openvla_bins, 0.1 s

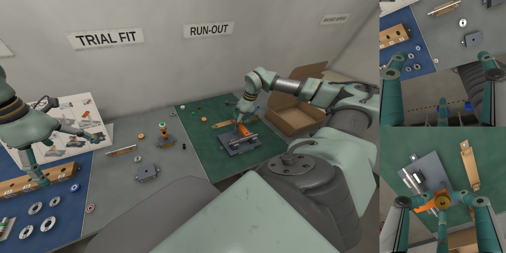R 271 -30 687, 0 68 73, 56 -60 56, 40, tips 0 -28 147, 24 14 146, -25 14 146. L -366 77 369, -1 68 73, 83 -40 38, 142, tips 0 82 147, 71 -41 147, -71 -41 147. Base. Camera 615, 0 -68 -73

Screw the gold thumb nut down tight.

128 128 128 128 128 128 72 128 128 128 128 128 128 128 128 128 128 128 128 128 128 128 255 128 128 128 128 128 128 128 128 128 128 128 128
